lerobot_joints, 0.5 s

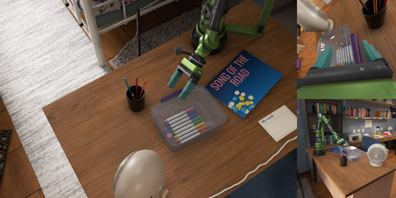R joints -41 7 -43 141 -133 27 -6, 401 -86 145, 69 -39 -61, -70 -59 -41, 85. Camera 1067 -18 1172, -50 -14 -85, -23 97 -2
{"j1.pos": -41.0, "j2.pos": 7.5, "j3.pos": -42.5, "j4.pos": 141.2, "j5.pos": -132.5, "j6.pos": 27.1, "j7.pos": -5.6, "grip.pos": 90}

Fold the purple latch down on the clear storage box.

{"j1.pos": -44.9, "j2.pos": -18.3, "j3.pos": -41.2, "j4.pos": 139.6, "j5.pos": -97.4, "j6.pos": 40.4, "j7.pos": -60.7, "grip.pos": 90}
